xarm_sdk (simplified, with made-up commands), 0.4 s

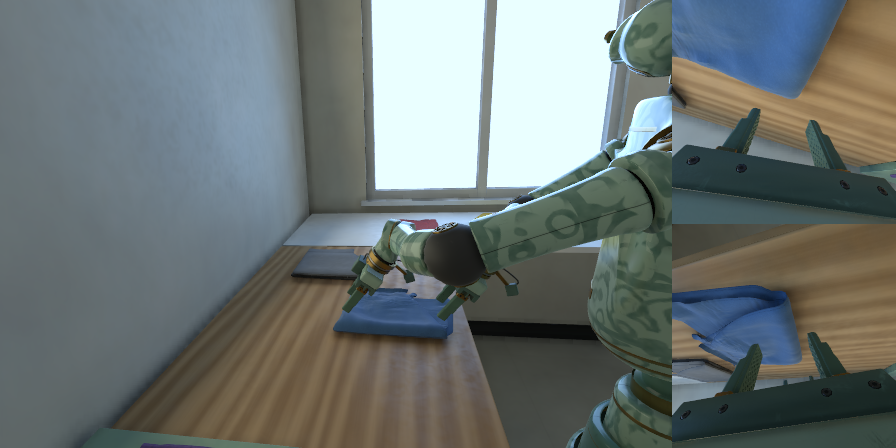R 433 88 872, 56 11 -82, -36 92 -12, 60. L 640 168 875, 58 11 -81, -36 92 -13, 60. Base. Camera 176 883 1298, 55 -79 -26, -83 -56 -5
right.set_servo_cartesian([433.5, 88.1, 871.5, -171.4, 33.8, -153.6])
right.set_gripper_position(462)
left.set_servo_cartesian([640.3, 168.2, 875.0, -170.9, 35.1, -153.2])
left.set_gripper_position(464)
base.move(0.0, 0.0, 0.0)

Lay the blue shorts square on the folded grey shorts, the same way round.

right.set_servo_cartesian([454.3, 88.5, 841.4, -172.2, 34.1, -153.1])
left.set_servo_cartesian([645.1, 168.4, 842.7, -171.0, 35.2, -152.1])
base.move(0.0, 0.1, 0.0)
